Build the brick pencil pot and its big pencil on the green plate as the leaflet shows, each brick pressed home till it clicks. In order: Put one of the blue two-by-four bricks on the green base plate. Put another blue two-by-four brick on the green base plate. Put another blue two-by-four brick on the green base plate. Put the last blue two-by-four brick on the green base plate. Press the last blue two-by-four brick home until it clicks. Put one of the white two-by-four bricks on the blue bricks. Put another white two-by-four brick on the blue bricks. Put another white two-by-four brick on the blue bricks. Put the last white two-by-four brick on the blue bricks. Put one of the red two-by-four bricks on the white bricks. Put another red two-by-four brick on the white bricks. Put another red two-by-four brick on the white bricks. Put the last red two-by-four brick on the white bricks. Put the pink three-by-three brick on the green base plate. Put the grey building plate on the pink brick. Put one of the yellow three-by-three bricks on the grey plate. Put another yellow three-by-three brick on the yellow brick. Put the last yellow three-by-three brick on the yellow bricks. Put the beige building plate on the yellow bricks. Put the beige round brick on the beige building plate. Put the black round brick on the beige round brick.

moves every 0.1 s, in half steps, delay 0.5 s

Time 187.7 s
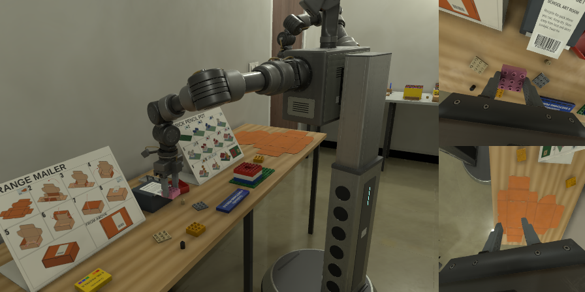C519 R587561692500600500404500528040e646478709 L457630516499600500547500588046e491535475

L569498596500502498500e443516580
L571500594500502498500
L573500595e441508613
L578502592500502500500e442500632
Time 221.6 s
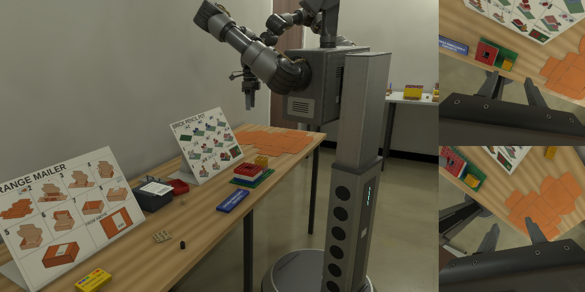C519 R562560676500600500462500593055e618476700 L531576626500600500535500594055e492479584

L492494506
hold
hold
L500500498
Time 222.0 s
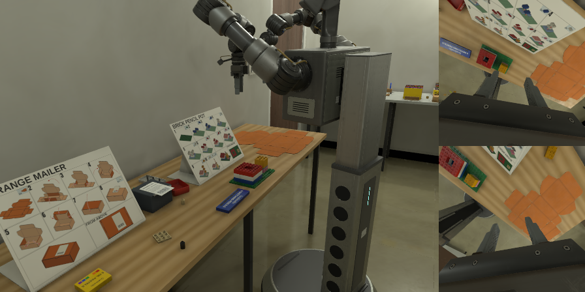C519 R562560676500600500462500593055e618476700 L519561634501600500529500596055e493474578

hold
B500500501
B500500508
B500500520
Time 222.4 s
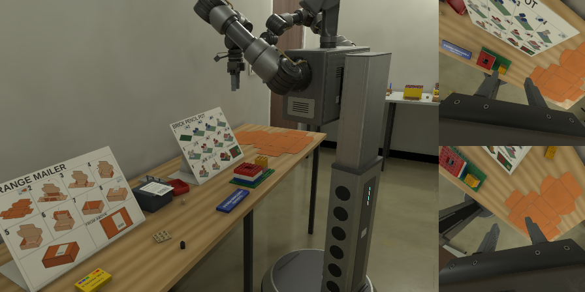C519 R562560676500600500462500593055e618476700 L518560635500600500529500596055e493474579

R499500498 B500500536
B500500549
L495500495 B500500559
L497500495 B500500567
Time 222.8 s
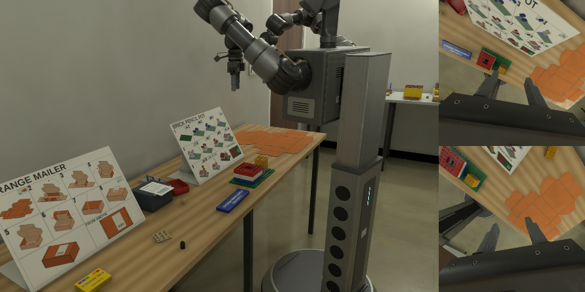C519 R561560676500600500462500592055e617476700 L518560634500600500528500596055e493474578

R499498498 L499500496500498500500 B500500571
B500500573
B500500571
B500500566
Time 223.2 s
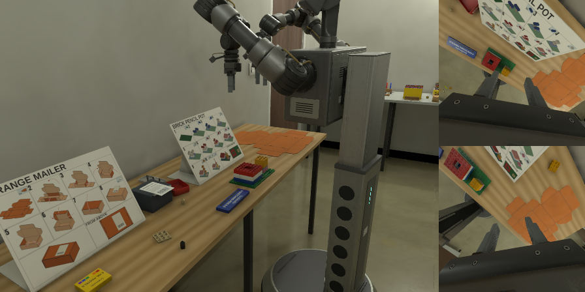C519 R545560665500600500447500585055e600476699 L509560617500600500513500599055e494474561

B500500558
L501500502 B500500549
R503500503 B500500536
L503498505 B500500522
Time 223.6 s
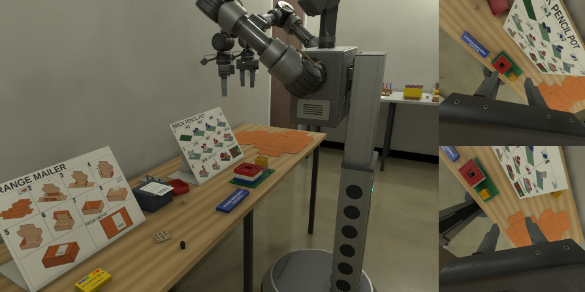C519 R529560650500600500432500573055e574476692 L503560596500600500493500600055e500474535

hold
R501500504 L500500506500502500500
L501500504
hold
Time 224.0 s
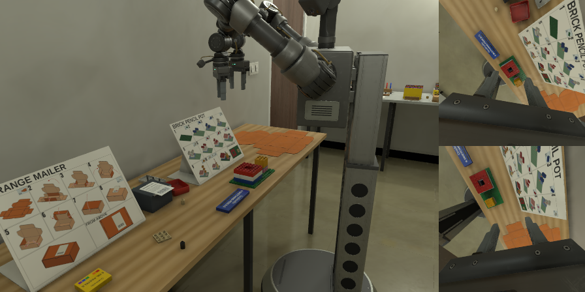C519 R519560636500600500422500562055e557476685 L501561579500600500478500597055e507474518

hold
R500500498
hold
hold
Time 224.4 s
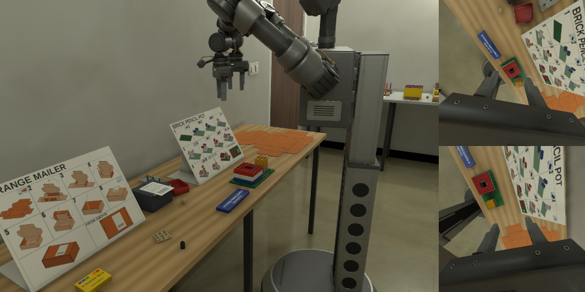C519 R519560635500600500421500561055e555476684 L502560578500600500477500597055e508474517

R507500522500506500500 L492510483500498500500
R513504545500512500500 L481524462500496500500
R520522569500518500500 L468542440500494500500
R522544584500522500500 L460554430500492500500
